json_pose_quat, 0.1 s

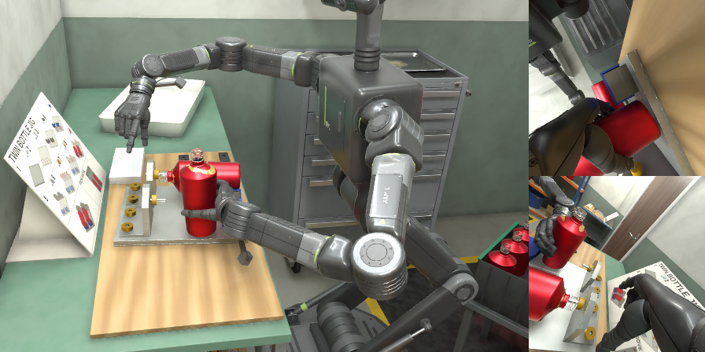R 584 -122 170, 9 24 -97, 34 90 26, 72, tips 16 -12 123, 16 105 124, 6 44 74, -10 41 66, -22 39 59. L 445 80 95, 73 -62 -28, 66 75 4, 67, tips 15 0 124, 21 -83 126, 4 -83 125, -13 -83 121, -27 -88 109. Base. Camera 554 1194 762, -21 -86 -46, -98 21 5
{"right": {"position": [0.584, -0.122, 0.170], "rotation": [0.021, 0.177, 0.975, 0.129], "gripper": 0.072, "thumb": [0.016, -0.012, 0.123], "index": [0.016, 0.105, 0.124], "middle": [0.006, 0.044, 0.074], "ring": [-0.010, 0.041, 0.066], "little": [-0.022, 0.039, 0.059]}, "left": {"position": [0.445, 0.080, 0.095], "rotation": [0.566, 0.293, 0.745, -0.194], "gripper": 0.067, "thumb": [0.015, 0.000, 0.124], "index": [0.021, -0.083, 0.126], "middle": [0.004, -0.083, 0.125], "ring": [-0.013, -0.083, 0.121], "little": [-0.027, -0.088, 0.109]}, "base": [0.000, 0.000, 0.000]}

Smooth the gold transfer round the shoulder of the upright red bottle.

{"right": {"thumb": [0.015, -0.012, 0.123], "little": [-0.021, 0.039, 0.059]}, "left": {"position": [0.444, 0.080, 0.096], "rotation": [0.561, 0.293, 0.750, -0.195], "gripper": 0.053, "thumb": [0.014, -0.063, 0.108], "index": [0.020, -0.049, 0.118], "middle": [0.005, -0.061, 0.119], "ring": [-0.012, -0.072, 0.120], "little": [-0.027, -0.078, 0.111]}}
